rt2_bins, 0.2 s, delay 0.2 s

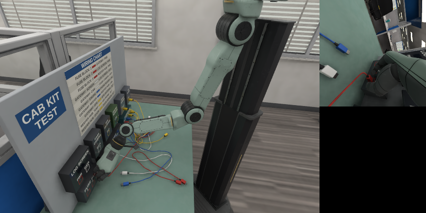R 664 -147 55, 41 -35 -84, 65 76 0, 16, tips 20 32 148, 21 81 150, 8 52 81, -13 49 73. Base. Camera 738 468 816, -47 -70 -53, -84 54 4

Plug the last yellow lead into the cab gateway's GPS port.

0 126 130 135 128 128 128 221 128 128 128 128 128 128 128 127 130 128 128 129 128 128 128
